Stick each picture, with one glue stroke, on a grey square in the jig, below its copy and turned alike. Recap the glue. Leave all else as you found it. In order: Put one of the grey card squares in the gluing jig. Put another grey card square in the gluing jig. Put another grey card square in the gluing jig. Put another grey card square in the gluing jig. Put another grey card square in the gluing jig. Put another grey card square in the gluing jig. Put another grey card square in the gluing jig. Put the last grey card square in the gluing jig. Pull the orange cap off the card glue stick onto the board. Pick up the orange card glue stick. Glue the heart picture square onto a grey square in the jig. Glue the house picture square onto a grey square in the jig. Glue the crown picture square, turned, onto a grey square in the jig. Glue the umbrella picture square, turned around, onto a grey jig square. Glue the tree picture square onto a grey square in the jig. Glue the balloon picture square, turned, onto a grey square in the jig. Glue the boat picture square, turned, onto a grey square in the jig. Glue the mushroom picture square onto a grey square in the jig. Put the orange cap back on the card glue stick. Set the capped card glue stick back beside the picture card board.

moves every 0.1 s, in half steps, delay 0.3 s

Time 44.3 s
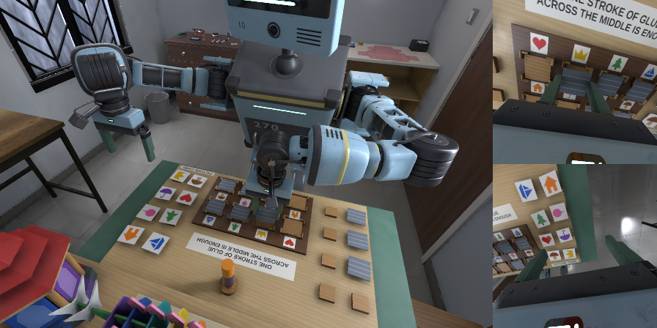C540 R426600376500600499405501530110e398569444 L516634355499600499404500529049e593578349

hold
L501508499
L500516500
L500522500
L500524500
L500518500
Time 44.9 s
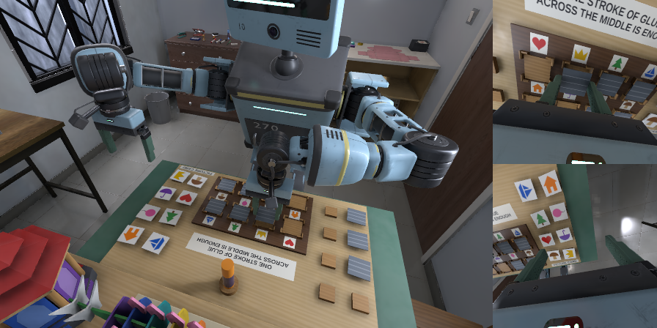C540 R426600376500600499405501530110e398570444 L516635355499600499404499529049e594579348

L500510500500502500509
hold
hold
hold
hold
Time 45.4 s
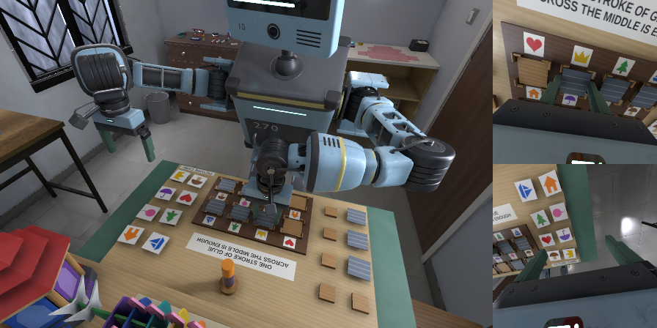C540 R426600376500600499405501530110e398570444 L516639355499600499404500530049e593581348

L499492499
L501484499
L504474496
L513468493
L537476477
L566490461500502500500e565490505
